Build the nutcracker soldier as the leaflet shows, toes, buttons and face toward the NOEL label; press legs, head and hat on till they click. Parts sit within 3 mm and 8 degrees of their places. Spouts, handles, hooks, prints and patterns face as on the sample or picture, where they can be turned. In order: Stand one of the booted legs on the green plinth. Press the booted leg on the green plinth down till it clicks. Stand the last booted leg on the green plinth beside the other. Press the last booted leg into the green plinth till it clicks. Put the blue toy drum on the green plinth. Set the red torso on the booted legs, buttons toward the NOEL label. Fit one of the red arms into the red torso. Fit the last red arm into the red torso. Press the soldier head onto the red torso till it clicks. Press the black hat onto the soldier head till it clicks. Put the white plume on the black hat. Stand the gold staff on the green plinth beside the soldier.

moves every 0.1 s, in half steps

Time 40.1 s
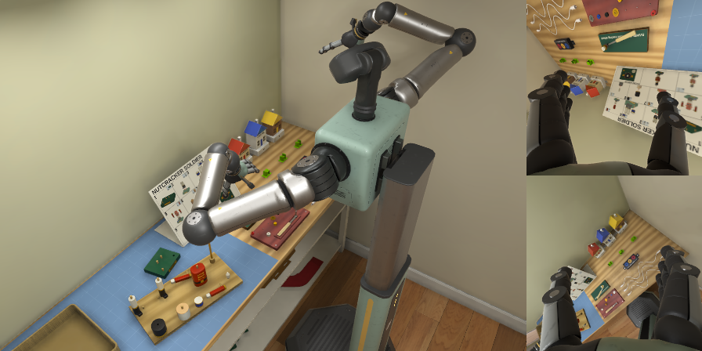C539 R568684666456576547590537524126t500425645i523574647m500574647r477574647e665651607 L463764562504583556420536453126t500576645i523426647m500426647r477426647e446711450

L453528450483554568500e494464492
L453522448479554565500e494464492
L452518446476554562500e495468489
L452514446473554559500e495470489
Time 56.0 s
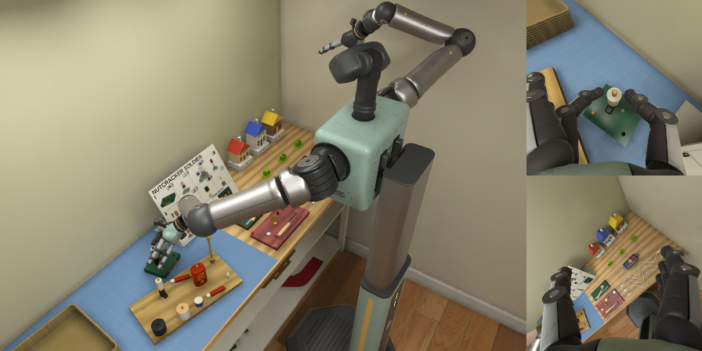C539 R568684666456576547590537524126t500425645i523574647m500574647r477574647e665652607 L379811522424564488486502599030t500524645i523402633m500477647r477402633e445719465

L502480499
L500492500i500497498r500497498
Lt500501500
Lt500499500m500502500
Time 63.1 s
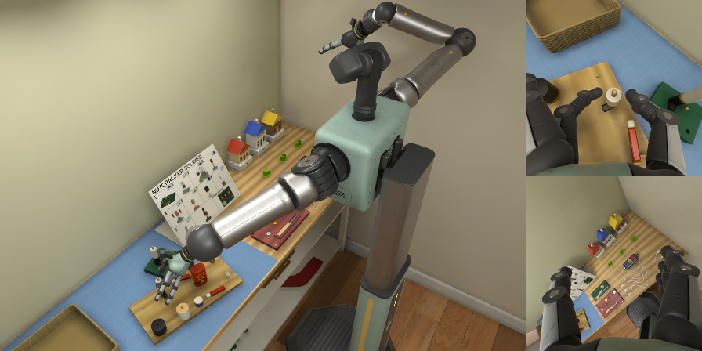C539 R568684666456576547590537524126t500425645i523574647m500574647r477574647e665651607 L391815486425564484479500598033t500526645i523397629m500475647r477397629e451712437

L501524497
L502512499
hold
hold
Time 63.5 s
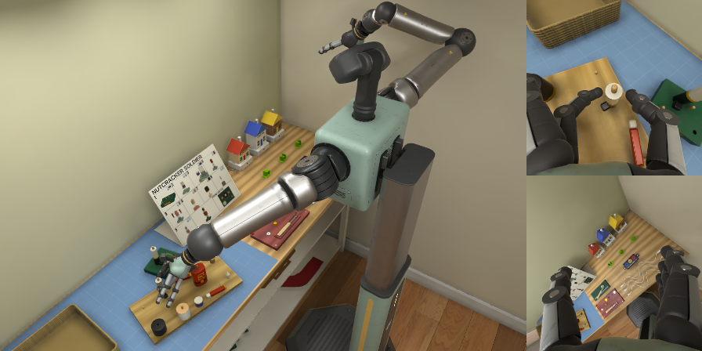C539 R568684666456576547590537524126t500425645i523574647m500574647r477574647e665651607 L391818486425564484479500598033t500526645i523397629m500475647r477397629e451714439

L501498497t500498500m500502500
Lt500495500m500505500
Lm500505500
Lt500495500m500505500
Lt500495500m500505500
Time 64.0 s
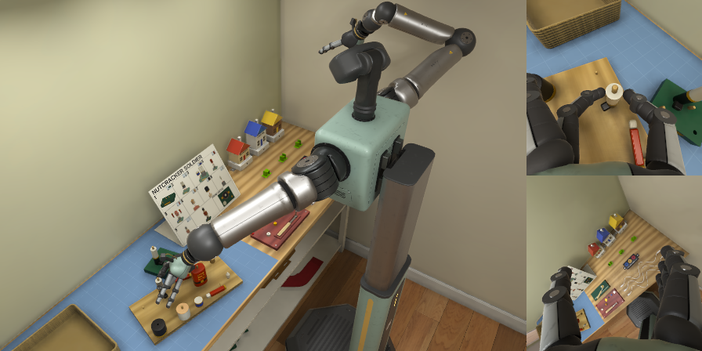C539 R568684666456576547590537524126t500425645i523574647m500574647r477574647e665651607 L390818486425564484479500598024t500522645i523397629m500480647r477397629e451714438

Lt500495500m500505500
Lt500495500m500505500
Lt500490496i500503502m500517493r500503502
Lt500479490i500506505m500534481r500506505
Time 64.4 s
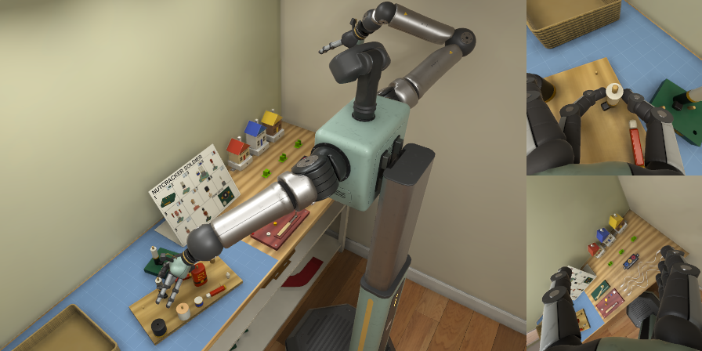C539 R568684666456576547590537524126t500425645i523574647m500574647r477574647e665651607 L390818486425564484479500598018t500519645i523398630m500483647r477398630e451714438

Lt500470483i500506505m500544469r500506505
Lt500471484i500506505m500543471r500506505
Lt500471484i500506505m500544471r500506505
Li500507505r500507505
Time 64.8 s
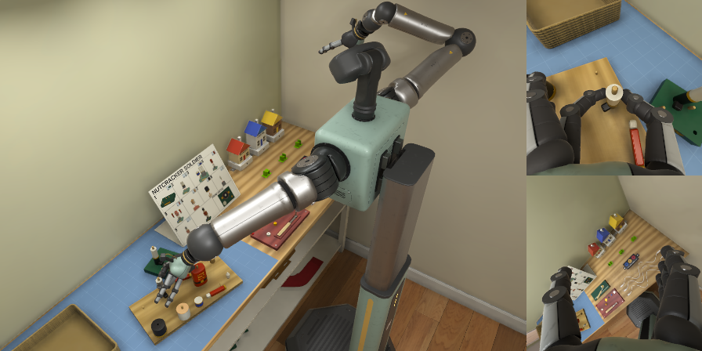C539 R568684666456576547590537524126t500425645i523574647m500574647r477574647e665651607 L390818486425564484479500598015t500517644i523404635m500484646r477404635e451714438

Li500507504r500507504
Li500507504r500507504
L502496499i500507504r500507504
L502482499i500507504r500507504
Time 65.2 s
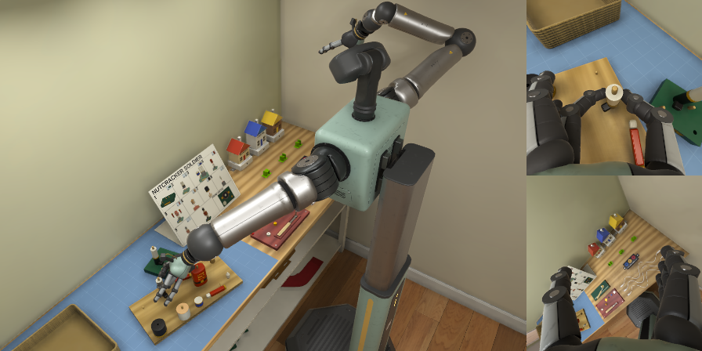C539 R568684666456576547590537524126t500425645i523574647m500574647r477574647e665651607 L391818486425564484479500598015t500517644i523414641m500484646r477414641e451714438

L504464500i500507504r500507504
L518446508500496500500i500506503r500506503
L533436517499492498500
L535438522500492500500
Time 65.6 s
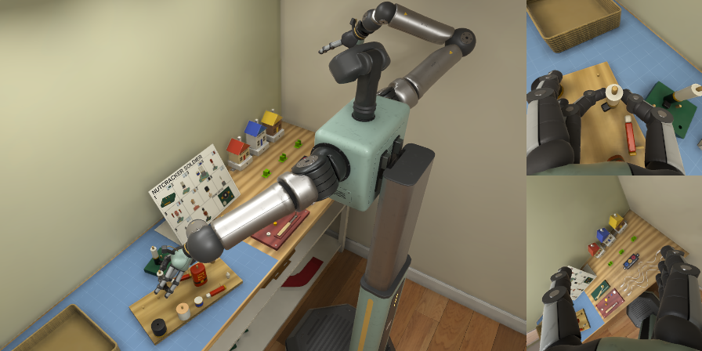C539 R568684666456576547590537524126t500425645i523574647m500574647r477574647e665651607 L394808488426564482477500597015t500517644i523421645m500484646r477421645e452712435

L533446523500492500500
L531454522498490501500e503548527
L525458529e513572531
L514474540500498500500e527588523
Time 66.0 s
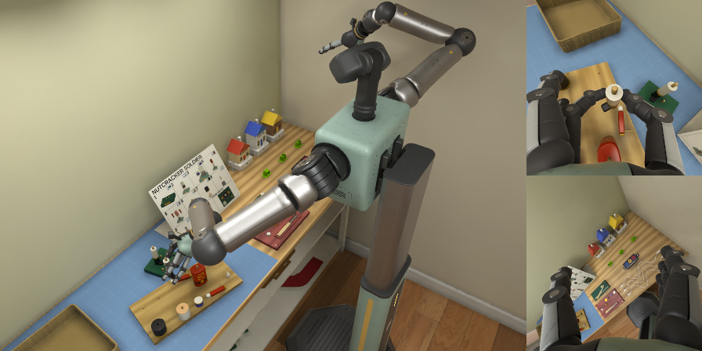C539 R568684666456576547590537524126t500425645i523574647m500574647r477574647e665651607 L400797494426564479472500596015t500517644i523422645m500484646r477422645e453721439

L505486528502498499500e545594509
L501494497500494500500e559588495
L499492492498494501500e552572500
L500488504499496503500e540558512
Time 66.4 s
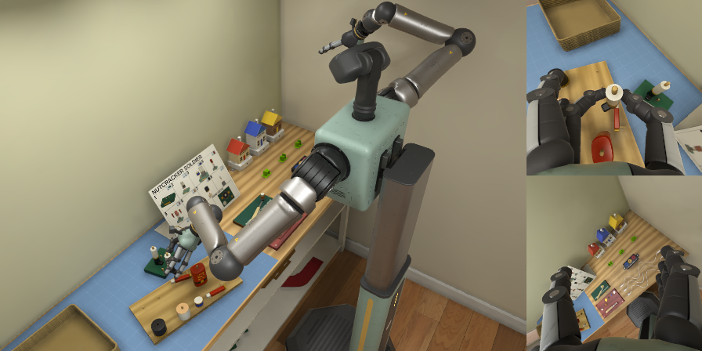C539 R568684666456576547590537524126t500425645i523574647m500574647r477574647e665651607 L400795496427564476469500595015t500517644i523422645m500484646r477422645e464739439

L499488509501496502500e533550517
L500492511500496500500e529544518
L501490513500496500500
L501488513501496502500
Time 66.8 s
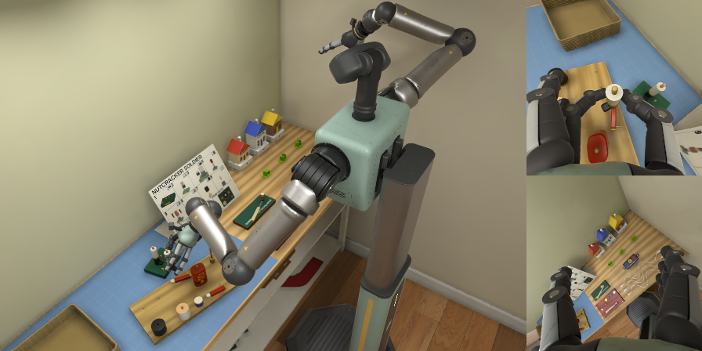C539 R568684666456576547590537524126t500425645i523574647m500574647r477574647e665651607 L400794498428564474467500594015t500517644i523422645m500484646r477422645e471749443

L502490510
L500490511501498502500
L500490511500496500500e510518520
L498490516500496500500e510518524
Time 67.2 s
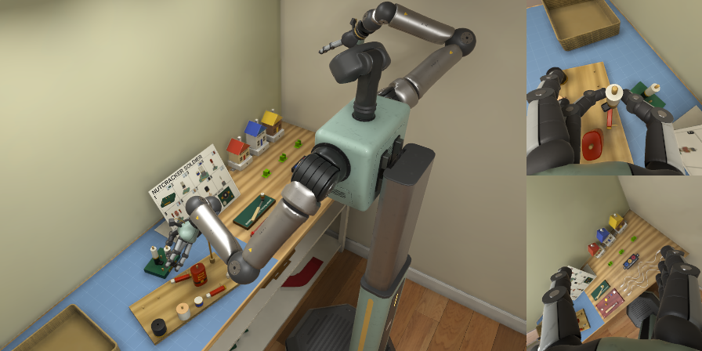C539 R568684666456576547590537524126t500425645i523574647m500574647r477574647e665651607 L400791501428564473464500593015t500517644i523422645m500484646r477422645e474754448

L481490543500492500500e486506545
L460490575501486502500e458486571
L447498591501482502500e439466588
L444510588500484500500
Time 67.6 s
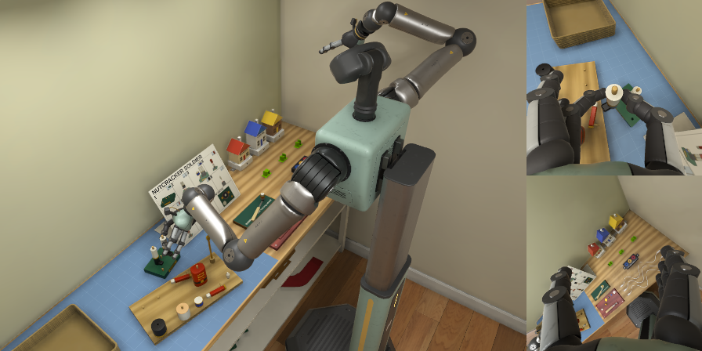C539 R568684666456576548590537524126t500425645i523574647m500574647r477574647e665651607 L393790515431564466455500589015t500517644i523422645m500484646r477422645e467752462

L450530577500484500500
L459552563503484501500
L475566534503488501500
L492568508501492502500
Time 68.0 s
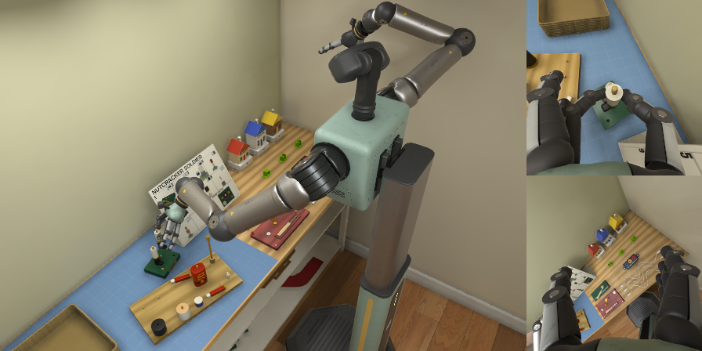C539 R568684667456576547590537524126t500425645i523574647m500574647r477574647e666652607 L384800529436564458445500584015t500517644i523422645m500484646r477422645e457741480

L500556496
L500536494502498499500
L500520496502498499500
hold
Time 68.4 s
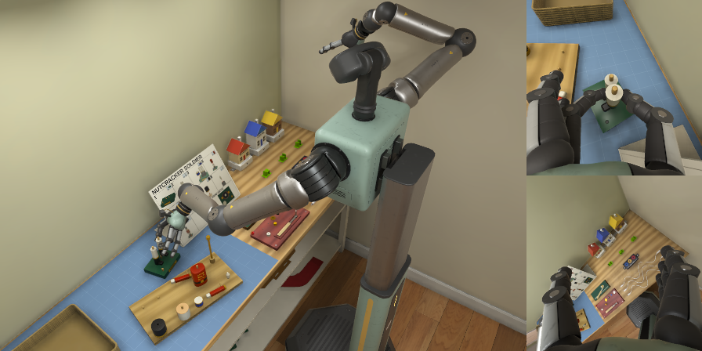C539 R568684666456576547590537524126t500425645i523574647m500574647r477574647e666652607 L383809529437564456443500582015t500517644i523422645m500484646r477422645e457740484

hold
hold
L503498497
hold
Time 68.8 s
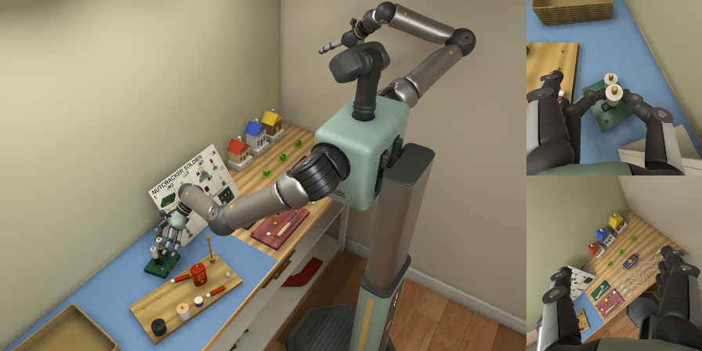C539 R568684666456576547590537524126t500425645i523574647m500574647r477574647e666652607 L384810529437564456443500582015t500517644i523422645m500484646r477422645e457740484

L497500499
L488506503
L484510502
L487510501500502500500
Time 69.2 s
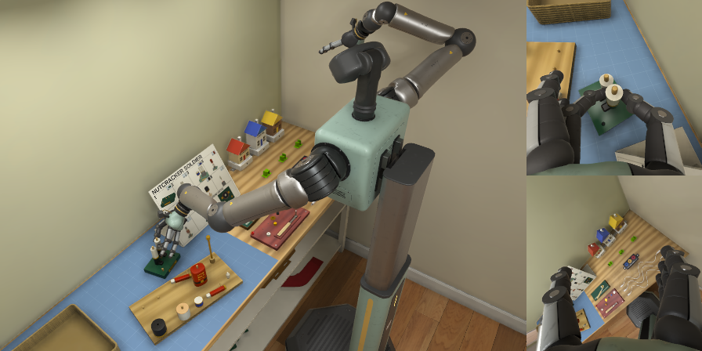C539 R568684666456576547590537524126t500425645i523574647m500574647r477574647e665651607 L381812530437564456443500582015t500517644i523422645m500484646r477422645e456738486

L495508498
L501508497
L503508497
L501508497
